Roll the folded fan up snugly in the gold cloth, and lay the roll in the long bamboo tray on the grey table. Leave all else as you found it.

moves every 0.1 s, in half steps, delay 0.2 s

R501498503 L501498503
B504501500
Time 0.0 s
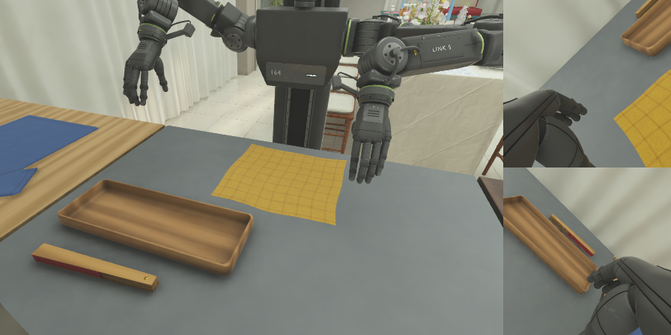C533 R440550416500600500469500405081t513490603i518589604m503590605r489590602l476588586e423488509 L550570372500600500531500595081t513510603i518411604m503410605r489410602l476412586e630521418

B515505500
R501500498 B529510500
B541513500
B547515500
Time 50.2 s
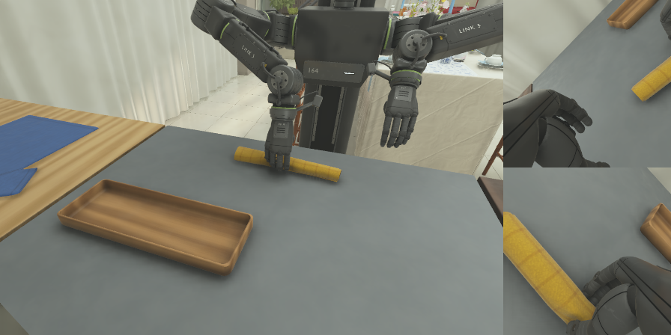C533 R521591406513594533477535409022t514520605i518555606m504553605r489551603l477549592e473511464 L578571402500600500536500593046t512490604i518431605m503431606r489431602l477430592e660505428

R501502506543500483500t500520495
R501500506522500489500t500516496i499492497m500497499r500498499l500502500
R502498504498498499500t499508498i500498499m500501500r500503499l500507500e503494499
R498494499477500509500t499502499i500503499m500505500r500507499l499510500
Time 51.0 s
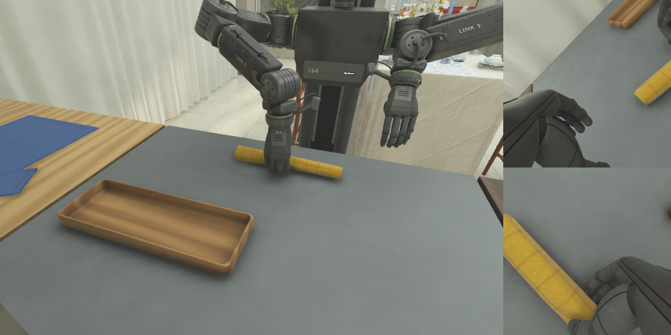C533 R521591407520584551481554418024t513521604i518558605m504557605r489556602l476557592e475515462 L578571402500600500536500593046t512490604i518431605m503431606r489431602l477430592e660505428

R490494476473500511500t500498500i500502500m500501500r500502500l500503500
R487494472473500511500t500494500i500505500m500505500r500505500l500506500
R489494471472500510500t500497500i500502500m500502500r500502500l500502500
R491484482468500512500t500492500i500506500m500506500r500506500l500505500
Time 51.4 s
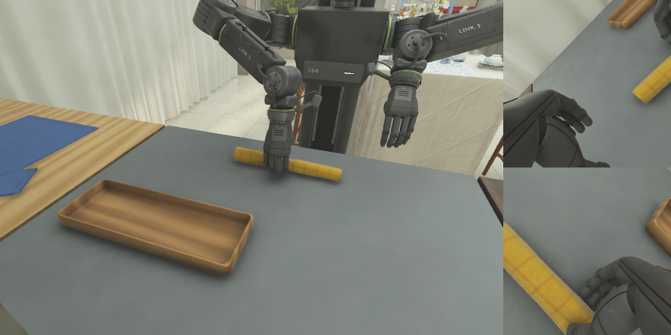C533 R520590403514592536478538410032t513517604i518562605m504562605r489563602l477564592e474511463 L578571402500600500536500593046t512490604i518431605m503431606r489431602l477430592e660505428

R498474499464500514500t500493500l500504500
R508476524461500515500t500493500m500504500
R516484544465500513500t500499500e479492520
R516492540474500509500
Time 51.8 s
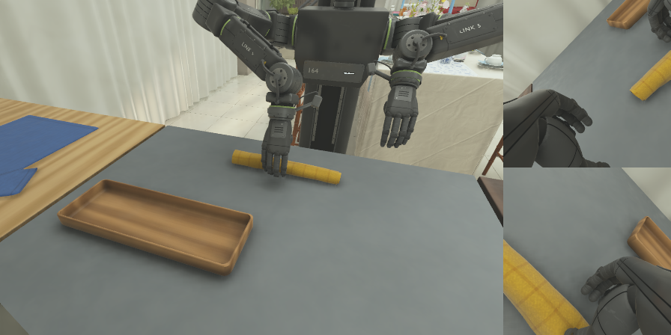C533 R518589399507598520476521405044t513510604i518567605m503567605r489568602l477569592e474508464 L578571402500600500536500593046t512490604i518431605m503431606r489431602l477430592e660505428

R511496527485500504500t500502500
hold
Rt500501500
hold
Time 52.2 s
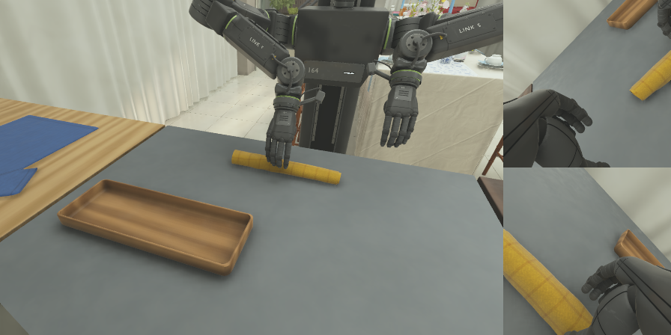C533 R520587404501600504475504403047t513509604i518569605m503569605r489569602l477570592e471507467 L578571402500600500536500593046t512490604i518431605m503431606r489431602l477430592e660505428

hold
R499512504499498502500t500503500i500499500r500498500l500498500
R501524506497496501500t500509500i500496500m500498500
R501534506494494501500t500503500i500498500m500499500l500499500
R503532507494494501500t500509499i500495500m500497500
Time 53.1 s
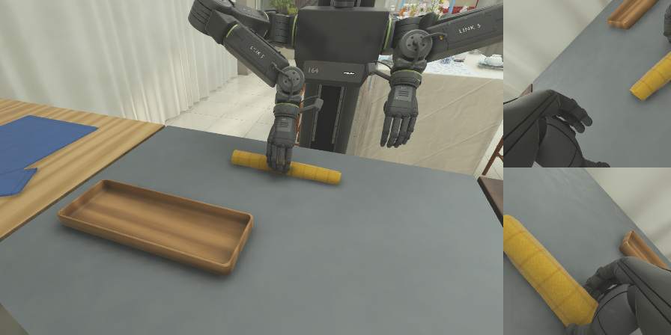C533 R520592405500600501478501402036t513517604i518565605m503566605r489567602l477569592e471511466 L578571402500600500536500593046t512490604i518431605m503431606r489431602l477430592e660505428

Rt500510500i500491500m500492500r500492500l500491500
R499500502t500512500i500488500m500488500r500488500l500488500
Rt500511500i500488500m500488500r500488500l500488500
Rt500508500i500491500m500491500r500491500l500491500
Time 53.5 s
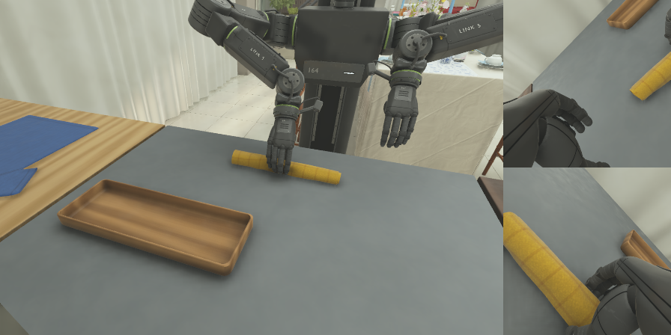C533 R520593405500600500479500402035t513516605i518563605m503564605r489564602l477566592e470512466 L578571402500600500536500593046t512490604i518431605m503431606r489431602l477430592e660505428

Rt500507498i499495499m500499499
Rt501517495i499490497m500495498r500495500l500495500
Rt502524492i499487495m500493497r500494500l500496500
Rt502523493i499487496m500493498
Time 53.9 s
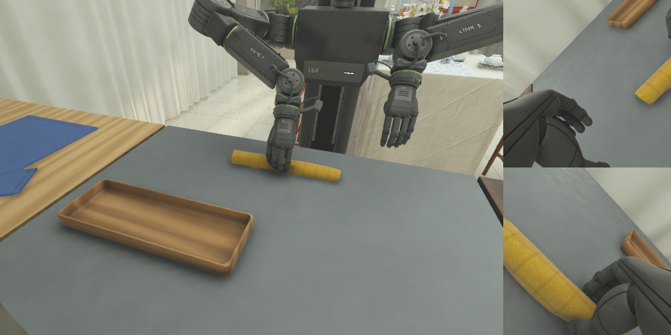C533 R520593405500600500478500402021t513521606i518556606m503555606r489553603l477553592e470512466 L578571402500600500536500593046t512490604i518431605m503431606r489431602l477430592e660505428

Rr501494498
Rr501494498
hold
hold
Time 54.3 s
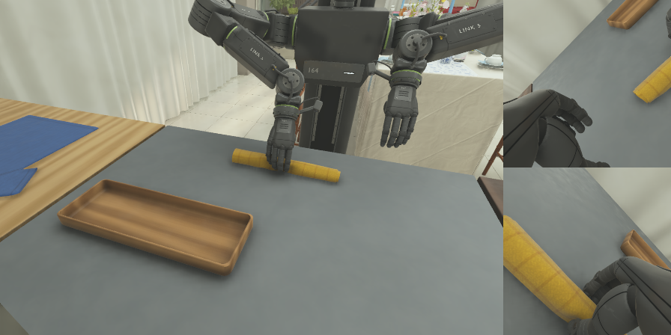C533 R520593405500600500479500402021t513521605i517555606m503554605r489551604l476549592e470512466 L578571402500600500536500593046t512490604i518431605m503431606r489431602l477430592e660505428

R501480503
R501458503
R502432501e502458516
R500420500e500450522
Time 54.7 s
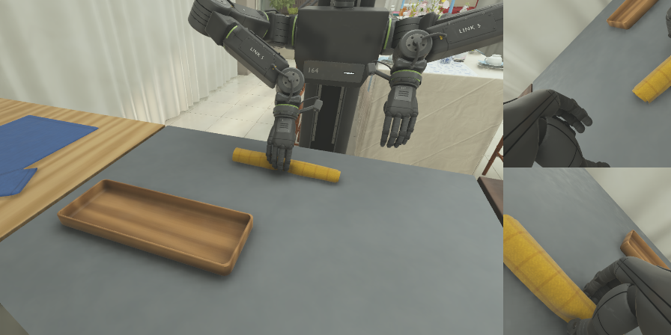C533 R520592405500600500479500402021t514521605i517555606m503553605r489550603l477549592e470511466 L578571402500600500536500593046t512490604i518431605m503431606r489431602l477430592e660505428

R499422502e500452522
R499436502
R501458503
R501478503r500495498
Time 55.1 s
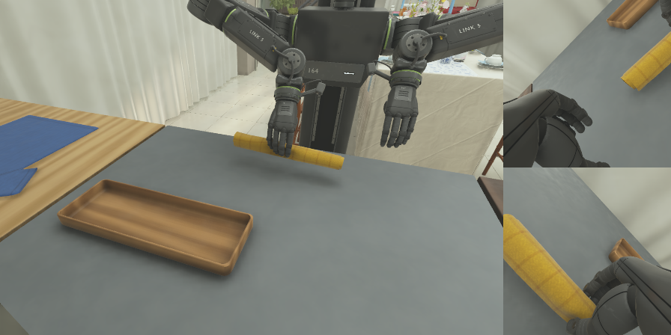C533 R520580405500600500478500402021t514521605i517555606m503553605r489550603l477549592e470505469 L578571402500600500536500593046t512490604i518431605m503431606r489431602l477430592e660506428

hold
hold
hold
hold
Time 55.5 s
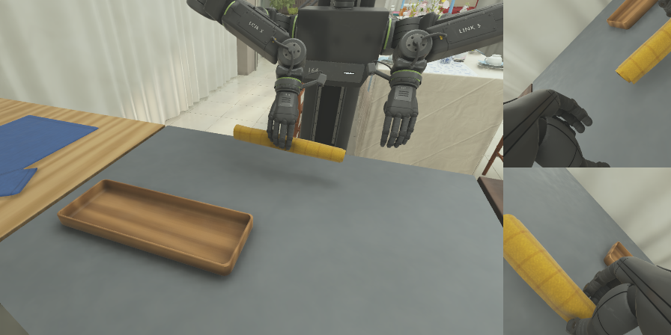C533 R520576405500600500478500402021t514521605i517555606m503553605r489549603l477549592e470502471 L578571402500600500536500593046t512490604i518431605m503431606r489431602l477430592e660505428

hold
B501500500
B502500500
B504499500
B506499500
B508499501
B508499501
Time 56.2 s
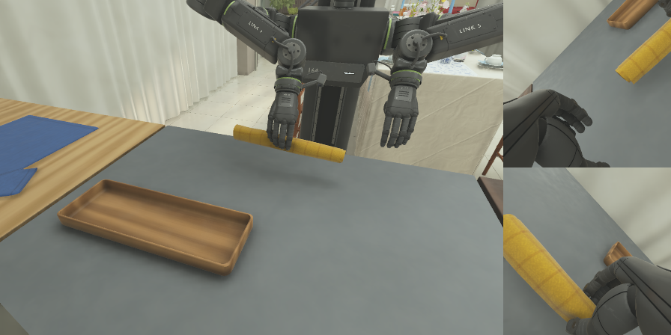C533 R520576405500600500478500402021t514521605i517555606m503553605r489549603l477549592e470502470 L578571402500600500536500593046t512490604i518431605m503431606r489431602l477430592e659505427

B509499501
B510499500
B511498500
B511498501
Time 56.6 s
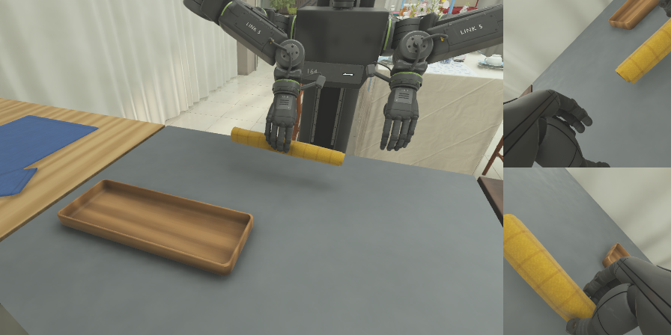C533 R519577401500600500479500402021t514521605i517555606m503553605r489549603l477549592e468502467 L576571398500600500536500593046t512490604i518431605m503431606r489431602l477430592e658505424

B510498501
B510499501
B509499500
B508499501
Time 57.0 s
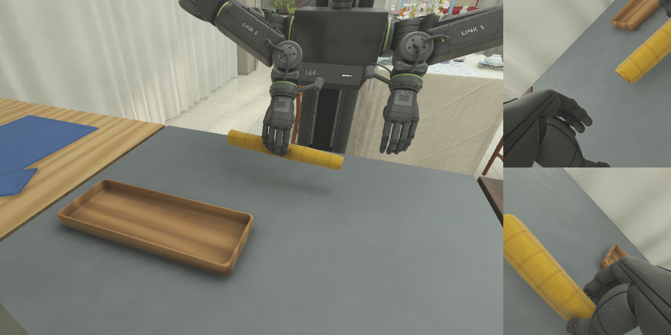C533 R517577397500600500479500402021t514521605i517555606m503553605r489549603l477549592e466502463 L574571394500600500536500593046t512490604i518431605m503431606r489431602l477430592e656505420

B507499500
B506499500
B504499500
B502500501
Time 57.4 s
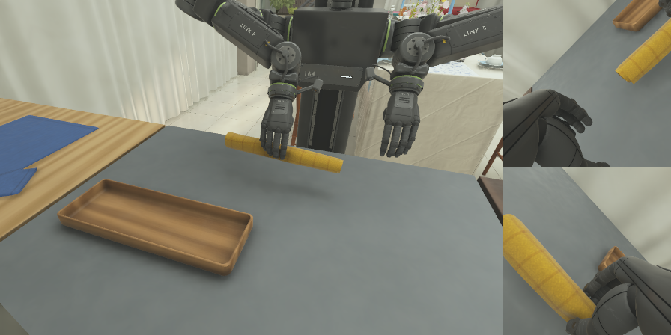C533 R516576394500600500479500402021t514521605i517555606m503553605r489549603l477549592e465502460 L573571391500600500536500593046t512490604i518431605m503431606r489431602l477430592e655505417

B501500500
B502500500
B505499500
B507499501
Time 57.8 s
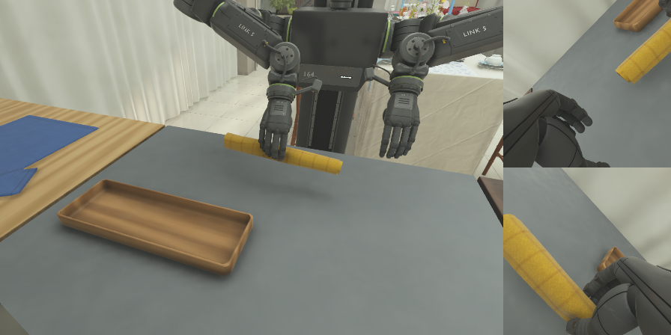C533 R515576393500600500479500402021t514521605i517555606m503553605r489549603l477549592e464502458 L573571390500600500536500593046t512490604i518431605m503431606r489431602l477430592e654505416

B509499501
B509499501
B510499500
B508499500
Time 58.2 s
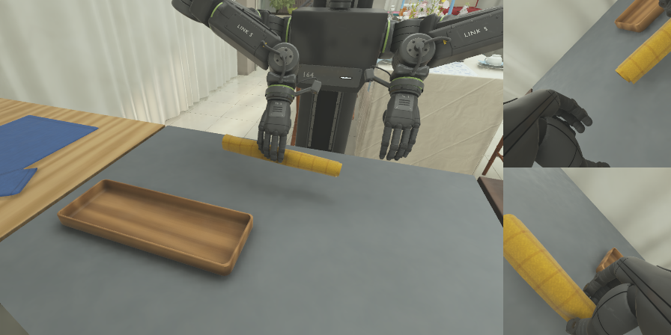C533 R514577390500600500479500402021t514521605i517555606m503553605r489549603l477549592e463502456 L572571388500600500535500594046t512490604i518431605m503431606r489431602l477430592e653505414

B507499500
B504499500
hold
hold
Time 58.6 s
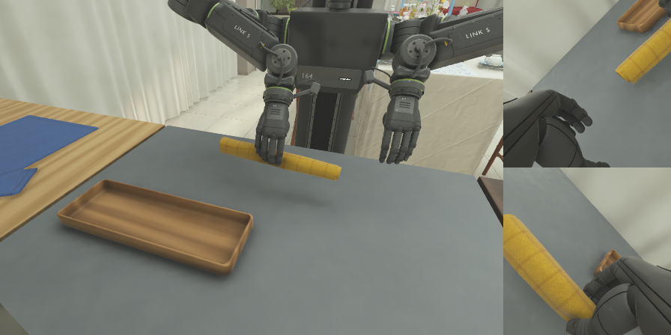C533 R513577387500600500479500402021t514521605i517555606m503553605r489549603l477549592e462502453 L570571385500600500535500594046t512490604i518431605m503431606r489431602l477430592e652505411

hold
hold
hold
R471498485
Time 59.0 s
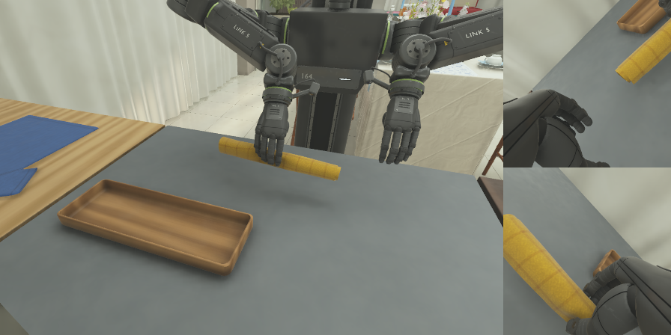C533 R513576387500600500479500402021t514521605i517555606m503553605r489549603l477549592e462502452 L570571385500600500535500594046t512490604i518431605m503431606r489431602l477430592e652505411

R442496468
R405496448
R381496434e470518523
R367496425
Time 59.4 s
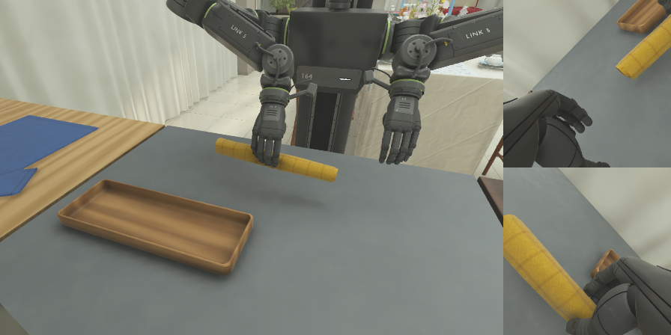C533 R509576385500600501479501402021t514521605i517555606m503553605r489549603l477549592e460502453 L570571384500600500535500594046t512490604i518431605m503431606r489431602l477430592e652505411

R362494421497498501500e472540513
R361494420e477546506
R360494422
R360496422
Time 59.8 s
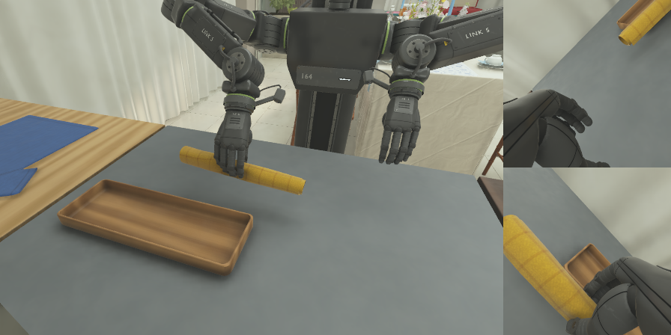C533 R490576374500600501480501402021t514521605i517555606m503553605r489549603l477549592e456506457 L570571384500600500535500594046t512490604i518431605m503431606r489431602l477430592e652505411

R362496421
R367498422
R375504428
R398522443
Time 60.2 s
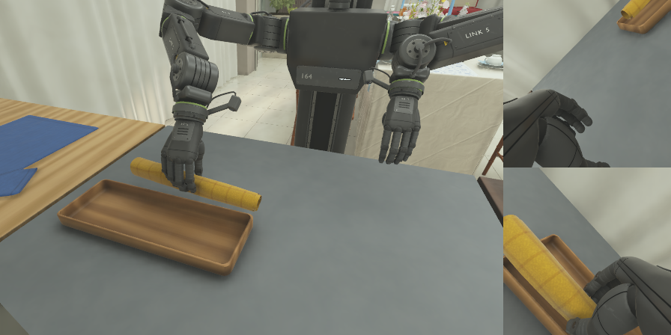C533 R468575361501600501480501402021t514521605i517555606m503553605r489549603l477549592e454513455 L570571384500600500535500594046t512490604i518431605m503431606r489431602l477430592e652505411

R428542463
R461562486499500502500
R486570503
R503564521
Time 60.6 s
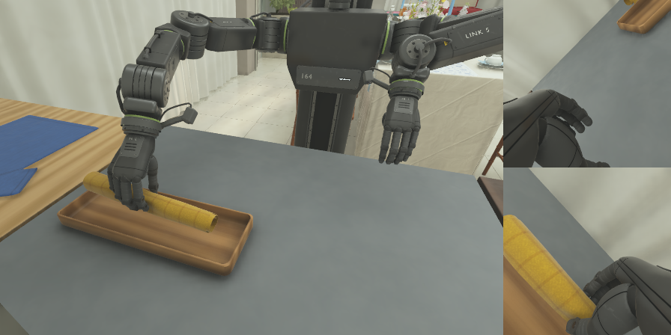C533 R450578351501600500480500402021t514521605i517555606m503553605r489549603l477549592e459523448 L570571384500600500535500594046t512490604i518431605m503431606r489431602l477430592e652505411

R511552534e479504520
R514536541
R515524539r501496499
R511512529t500516495i501493498m500500499r501502499l500505501
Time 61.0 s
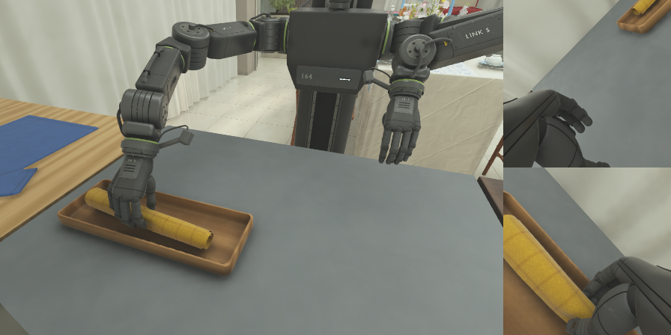C533 R448589352500600500480500402021t514521605i517555606m503553605r489549603l477549592e458528448 L570571384500600500535500594046t512490604i518431605m503431606r489431602l477430592e652505411

Rt499501498i501504499m500509500r501510500l499512501
Rt498491499i501511500m500514500r501513499l500517500
R502500504t498488499i500511499m500513500r500516499l500512500
Rt499488500i500509500l501510499
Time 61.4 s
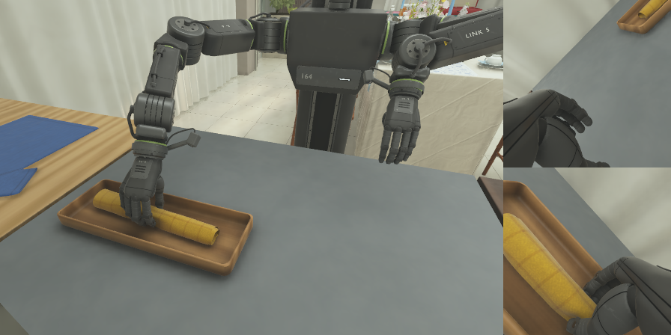C533 R450592357500600500480500402021t514522605i518557606m503555605r489553603l476554593e455526452 L570571385500600500535500594046t512490604i518431605m503431606r489431602l477430592e652505411

Rt500495500i500504500m500503500
Ri500501500r500502500
hold
Ri500499500
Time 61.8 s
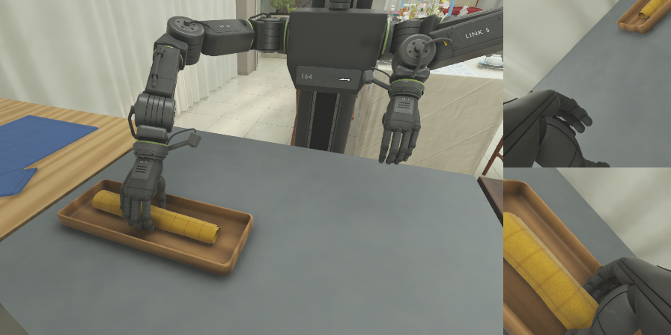C533 R450592357500600500480500402045t512511604i518568605m503568605r489568602l477568592e455526452 L570571384500600500535500594046t512490604i518431605m503431606r489431602l477430592e652505411

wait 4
R503498502
hold
hold
hold
R501470503
R501442506t500497500i500503500m500503500r500503500l500503500
R502414511t500492500i500509500m500508500r500508500l500508499
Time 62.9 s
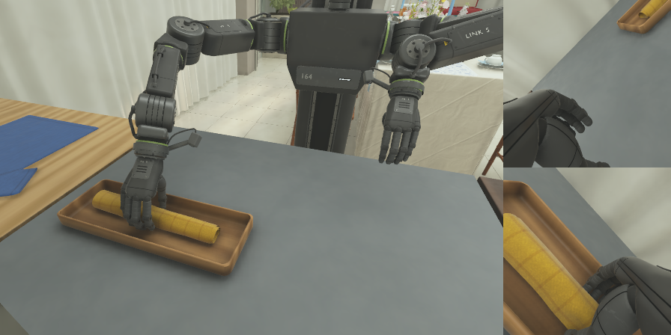C533 R450592357500600500480500402044t513511604i518567605m503568605r489568602l477569592e455526452 L570571384500600500535500594046t512490604i518431605m503431606r489431602l477430592e652505411

R503406524t500486500i500514500m500513500r500514500l500512497
R505414554t500483500i500516500m500517500r500514500l500513495e468446551
R507426587t500485499m501515500r500512500l500510495e453444580
R510440613i500508499r500508500l500507496e445450603
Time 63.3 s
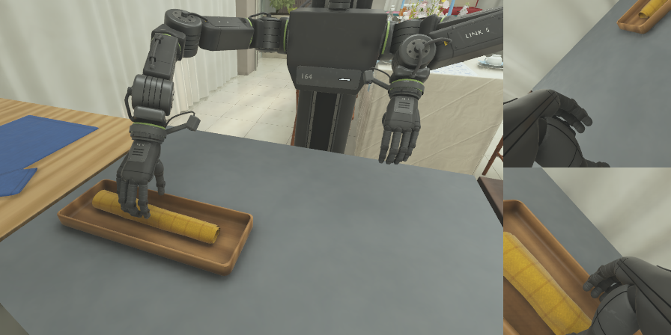C533 R451582358500600500480500402059t513504604i518576606m503575605r489576602l477577591e453521455 L570571384500600500535500594046t512490604i518431605m503431606r489431602l477430592e652505411

R511450626r500506500e445464613
R511460616m500501500r500503500
R510470596
R507480561
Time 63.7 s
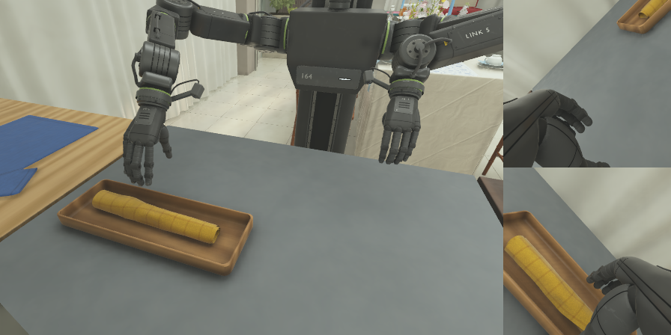C533 R452571373500600499480499402081t513490603i518588605m504590605r489589602l477586587e445513470 L570571385500600500535500594046t512490604i518431605m503431606r489431602l477430592e652505411

R505490532l499502499
hold
hold
hold
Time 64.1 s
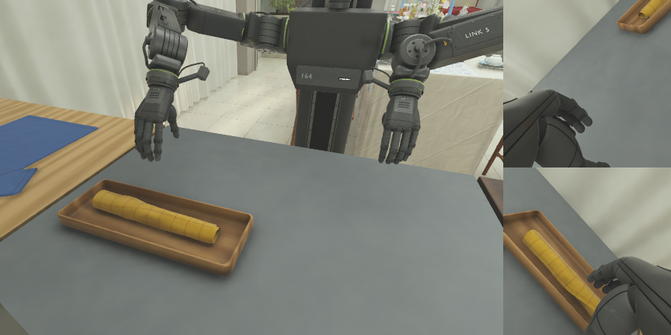C533 R453567385500600499480499402081t513489603i518589604m504590605r489590602l477586587e440512481 L570571385500600500535500594046t512490604i518431605m503431606r489431602l477430592e652505411

hold
hold
hold
hold
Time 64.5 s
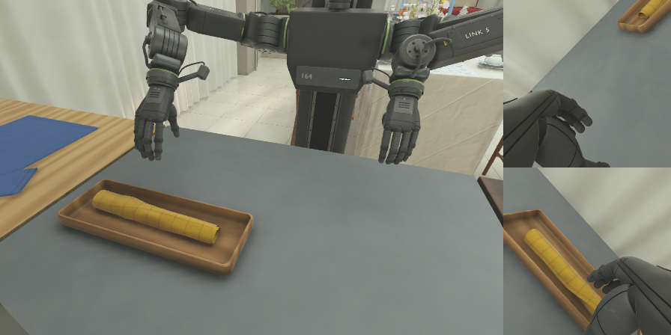C533 R453567385500600500480500402081t513489603i518589604m504590605r489590602l476588586e440512481 L570571384500600500535500594046t512490604i518431605m503431606r489431602l477430592e652505410

hold
hold
hold
hold
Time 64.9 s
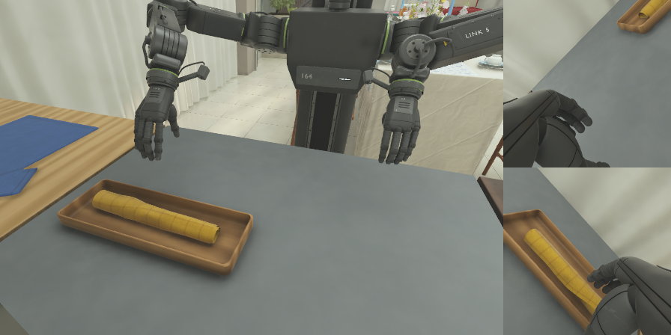C533 R453567385500600500480500402081t513489603i518589604m504590605r489590602l476588586e440512481 L570571384500600500535500594046t512490604i518431605m503431606r489431602l477430592e652505410

hold
hold
hold
hold
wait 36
done
